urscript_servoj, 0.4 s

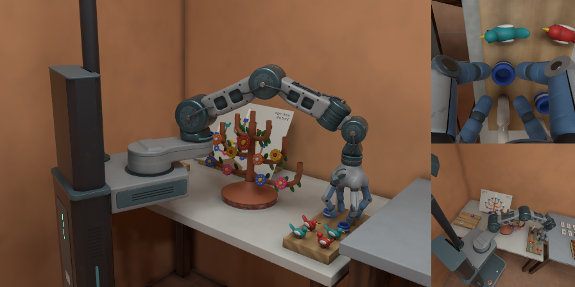R joints 4 50 54 66 0 59 -118, 516 -417 94, 0 0 -100, 45 90 0, 50, tips 0 -34 157, 35 0 158, 0 34 157, -34 0 158. Torso joints 575. Base. Camera -502 -1307 712, 50 81 -30, 85 -52 2
servoj([0.0711, 0.8776, 0.9459, 1.1595, 0.0006, 1.0369, -2.0582])
rq_move(176)
set_thumb([0.000, -0.034, 0.157])
set_index([0.035, 0.000, 0.158])
set_middle([0.000, 0.034, 0.157])
set_ring([-0.034, 0.000, 0.158])
set_torso([0.575])
set_base([0.000, 0.000, 0.0000])

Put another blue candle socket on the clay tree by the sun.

servoj([0.0688, 0.8789, 0.9682, 1.1663, 0.0006, 1.0056, -2.0564])
set_middle([0.000, 0.035, 0.157])
set_base([0.000, 0.000, 0.0001])
